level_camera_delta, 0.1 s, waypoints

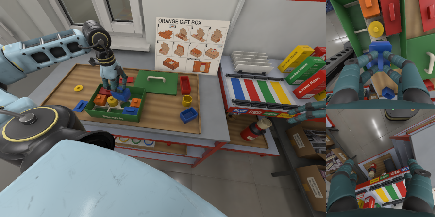R 482 345 169, 0 100 0, -84 0 54, 112, tips 19 -66 131, 19 66 131, -19 66 131, -19 -66 131. L -201 401 385, 0 100 -1, 37 1 93, 7, tips 18 11 130, 19 -12 130, -19 -12 130, -19 12 130. Base. Head 33 56. Camera 553, 0 83 56, 100 0 0

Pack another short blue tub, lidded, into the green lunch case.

R500500500500500500500 L461497487500500499493t500487494i500519491m500519491r500483492 B500500500 E499500
